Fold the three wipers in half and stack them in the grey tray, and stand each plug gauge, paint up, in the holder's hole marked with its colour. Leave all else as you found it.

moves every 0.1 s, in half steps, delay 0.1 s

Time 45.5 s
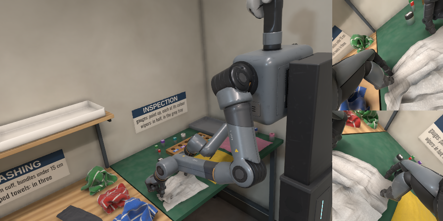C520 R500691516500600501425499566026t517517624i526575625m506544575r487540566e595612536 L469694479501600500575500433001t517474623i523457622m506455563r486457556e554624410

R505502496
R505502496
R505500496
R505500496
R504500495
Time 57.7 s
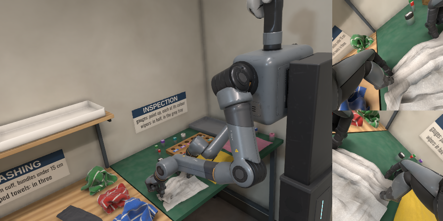C520 R501693514500600500425500567026t516516623i526573625m506544575r487540566e597614535 L469694479501600500575500433001t517473623i523457622m506455563r486457556e554624410

Ri499493499
R502502499t500505500i499492499
Ri499492499
Rt501505500i500495500
R500504500t501505500i500495500
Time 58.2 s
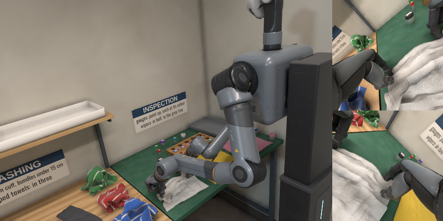C520 R502693514500600500425500567018t516521624i525565625m506544575r487540566e597614535 L469694479501600500575500433001t517473623i523457622m506455563r486457556e554624410

Rt501506500i500495500
Rt501501500i500494500
R500502503i499494500
Ri499493500
Ri499493499
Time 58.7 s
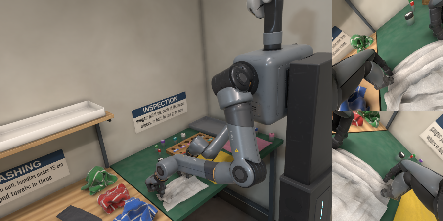C520 R502693514500600500425500567014t517522624i525559626m506544575r487540566e597614535 L469694479501600500575500433001t517473623i523457622m506455563r486457556e554624410

R500504500i499492499
Ri499492498
hold
Rt500505499
Rt500509499i499495498m500500498r500500498
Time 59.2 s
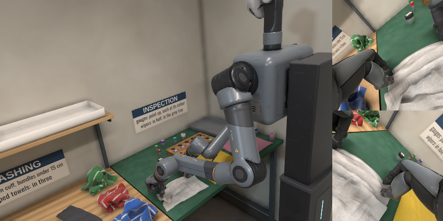C520 R502693514500600500425500567009t517522624i524550624m506544575r487540566e597614535 L469694479501600500575500433001t517473623i523457622m506455563r486457556e554624410

Rt501511498i500494497m500500497r500500497
hold
Rt501508499i500497499m500500497r500500497
Rm500500497r500500497
Rm500500497
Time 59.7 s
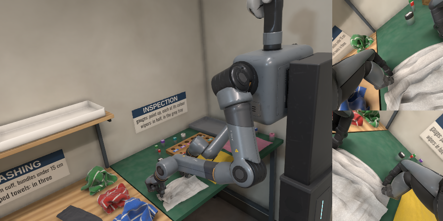C520 R502693513500600500425500567000t517528623i523544622m506544572r487540563e597614535 L469694479501600500575500433001t517473623i523457622m506455563r486457556e554624410

Rt501507499i500497499m500500497r500500497
Ri500496498m500500497
Rt501508498m500500497r500501497
Rt501510498i500495498m500500497
Rm500500497r500501498
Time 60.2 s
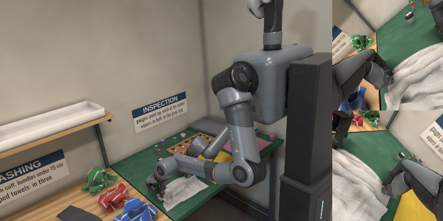C520 R502693513500600500425500567000t517528624i523544622m506544567r487541559e597614535 L469694479501600500575500433001t517473623i523457622m506455563r486457556e554624410

Rr500501499
Rm500501498r500501499
R500502503r500501499
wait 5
R498504501
hold
hold
hold
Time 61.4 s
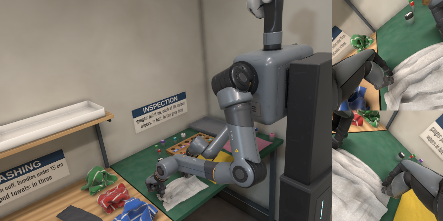C520 R502693513500600500425500567000t517529624i523544622m506545563r486543556e597614534 L469694479501600500575500433001t517473623i523457622m506455563r486457556e554624410

R500500503 L498498501
R500496503 L498494501
R498488501 L500488500
R500482500t501510498e494488515 L500482500
R500476500e491482522 L500476500
R501474502e491484522 L502474499
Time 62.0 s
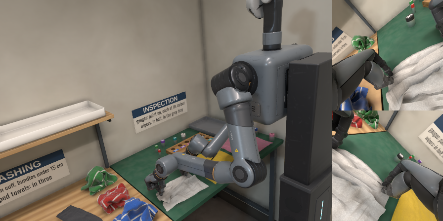C520 R502691514500600500425500567000t517529624i523544623m506545563r486543556e597613536 L469691479501600501575500433000t517473623i523457622m506455563r486457556e554624409

R500476500e496490515 L502476499
R499480498e497494510 L500480500
R500486500 L500486500
R500492500 L500492500
R500496500
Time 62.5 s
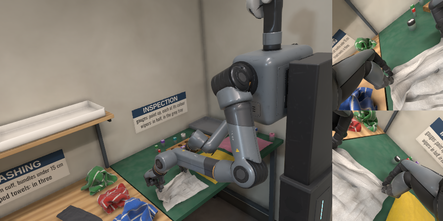C520 R501685514500600500425500567000t517530624i523544623m506545563r486543556e596610540 L469685479501600500575500433000t516473623i523457622m506455563r486457556e554623407

hold
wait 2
R502492499 L500492500
R503484498 L502484499
R503472498 L503472498500502500500
R505462496500502500500 L503460498
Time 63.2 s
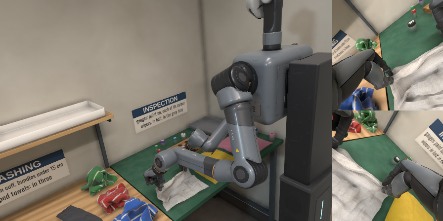C520 R502683513500600500425500567000t517530624i523544623m506545563r486543556e596610541 L469683479501600500575500433000t516473623i523457622m506455563r486457556e554622407

R506448495502504499500 L503448498500504500500
R508440494502504499500e498488517 L500440497
R506436495500504500500e498486517 L500436497500504500500
R506436495500504500500e498488514 L502436499500504500500
R505436496500504500500e496488511 L502434499498504501500
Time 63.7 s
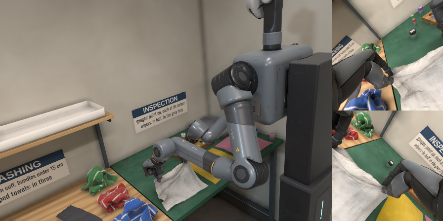C520 R503669512500600500427500569000t517530624i523544623m506545563r486543556e596608545 L469669478500600501573500431000t516473623i523457622m506455563r486457556e553620402

R503436498500504500500e493488510 L500434500498504501500
R502434499502504499500 L500434500500504500500
R502434499502504499500 L500434500499504498500
R502434499499504498500 L500436503499504498500
R500436500499504498500 L498436504500504500500
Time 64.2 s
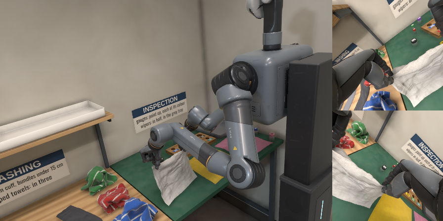C520 R504651512500600501430499571000t517530624i523544623m506545563r486543556e595605548 L469651478500600500570500429000t516473623i523457622m506455563r486457556e548617398

R501434502500504500500 L496434505500506500500
R501434502500504500500e485480506 L495434506
R500436503502504499500 L494436509500504500500
R500438503502504499500 L493438510500504500500
R498446501500504500500e483474508 L493446508500504500500e466508521
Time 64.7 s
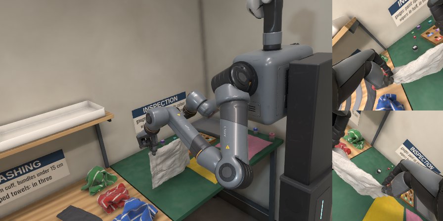C520 R504634512500600500433500574000t517530624i523544623m506545563r486543556e592600549 L468634480500600500567500426000t516473623i523457622m506455563r486457556e539616398

R500456503500504500500e482464516 L493454508e492544569
R500470503e486466515 L495466506500502500500e509556591
R500480503e490476510 L499480506e509542578
Re495488506 L500492503e505520539
R500496500 L500498500e501506514
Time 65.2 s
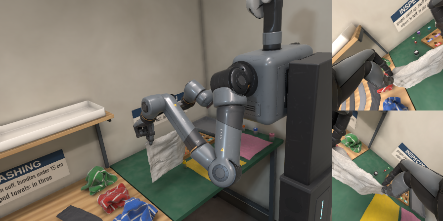C520 R504623512500600500435500576000t517530624i523544623m506545563r486543556e588593552 L467623482500600500565500424000t516473623i523457622m506455563r486457556e537625413

L500500497
hold
hold
hold
hold
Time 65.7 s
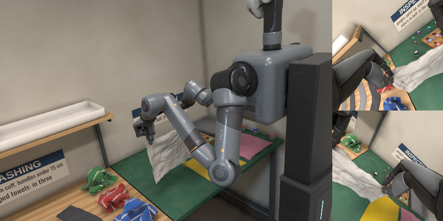C520 R504623512500600500435500576000t517530624i523544623m506545563r486543556e588593552 L467623482500600500565500424000t516473623i523457622m506455563r486457556e537625415

hold
hold
hold
hold
hold
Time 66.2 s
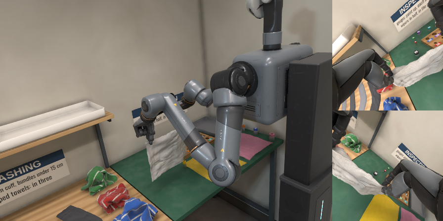C520 R504623512500600500435500576000t517530624i523544623m506545563r486543556e588593552 L467623482500600500565500424000t516473623i523457622m506455563r486457556e537625415

hold
hold
hold
hold
hold
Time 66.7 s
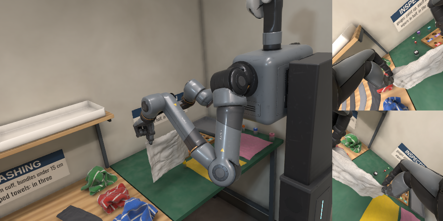C520 R504623512500600500435500576000t517530624i523544623m506545563r486543556e588593552 L467623482500600500565500424000t516473623i523457622m506455563r486457556e537625415

hold
hold
hold
hold
hold
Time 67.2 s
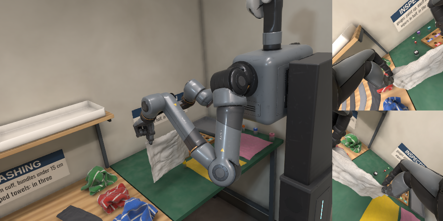C520 R504623512500600500435500576000t517530624i523544623m506545563r486543556e588593552 L467623482500600500565500424000t516473623i523457622m506455563r486457556e537625415

hold
hold
hold
hold
hold
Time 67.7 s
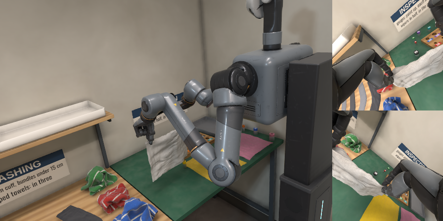C520 R504623512500600500435500576000t517530624i523544623m506545563r486543556e588593552 L467623482500600500565500424000t516473623i523457622m506455563r486457556e537625415

hold
hold
hold
hold
hold
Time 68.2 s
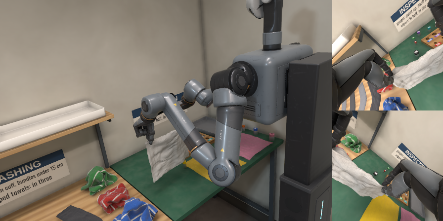C520 R504623512500600500435500576000t517530624i523544623m506545563r486543556e588593552 L467623482500600500565500424000t516473623i523457622m506455563r486457556e537625415

hold
hold
hold
hold
hold
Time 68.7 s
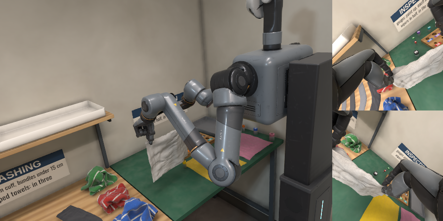C520 R504623512500600500435500576000t517530624i523544623m506545563r486543556e588593552 L467623482500600500565500424000t516473623i523457622m506455563r486457556e537625415

hold
hold
hold
hold
B503500500
B514500500
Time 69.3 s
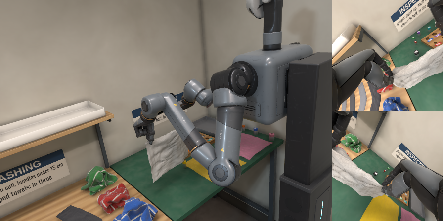C520 R504623512500600500435500576000t517530624i523544623m506545563r486543556e588593552 L467623482500600500565500424000t516473623i523457622m506455563r486457556e537625415

B529500500
B539500500
B539500500
B527500500
B512500498
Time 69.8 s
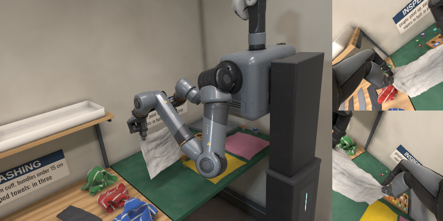C520 R494624527501600500435500576000t517530624i523544623m506545563r486543556e579593564 L457624496500600499565499424000t516473623i523457622m506455563r486457556e529625427

B503500491
B504500479
L508494494e510518543 B509500464
R497504512 Le509516538 B514499450
R491510524497502500500 L491508524 B517499439
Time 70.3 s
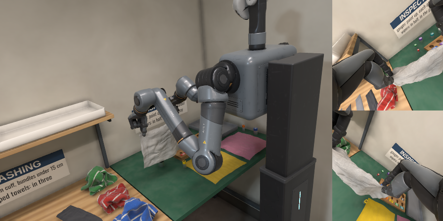C520 R497622534500600501440499580000t517530624i523544623m506545563r486543556e581593569 L458622506499600501560501420000t516473623i523457622m506455563r486457556e524627438

L496504515497502500500 B520499433
R505496496 B521499428
Le495496494 B522498424
B521498424
B521498427
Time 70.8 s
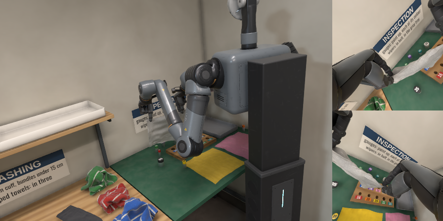C520 R511622569500600501464499593000t517530624i523544623m506545563r486543556e600593578 L466623553500600500536500407000t516473623i523457622m506455563r486457556e512627467

B520499432
B518499439
B515499448
B511499459
L499498496 B508499473
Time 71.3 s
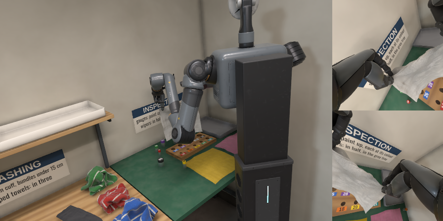C520 R530623595500600500486500599000t517530624i523544623m506545563r486543556e620593583 L482623590500600499513500401000t517473623i523457622m506455563r486457556e507627496

R498500497 Le511504504 B504500487
R495500496 L495500496e479488478
L496500495e472486476
L500500493502500499500e489494488
hold
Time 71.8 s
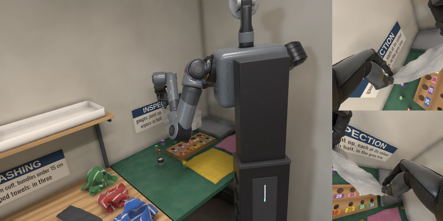C520 R532623598500600500490500599000t517530624i523544623m506545563r486543556e624593583 L485623594500600500510500400000t517473623i523457622m506455563r486457556e504625500

hold
hold
hold
hold
hold
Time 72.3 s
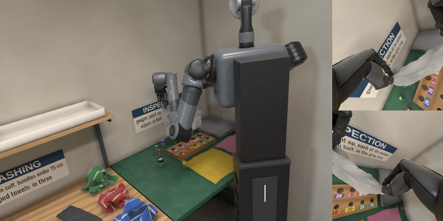C520 R533623598500600500490500599000t517530624i523544623m506545563r486543556e624593583 L485623594500600500510500400000t517473623i523457622m506455563r486457556e505626499

hold
hold
hold
hold
hold
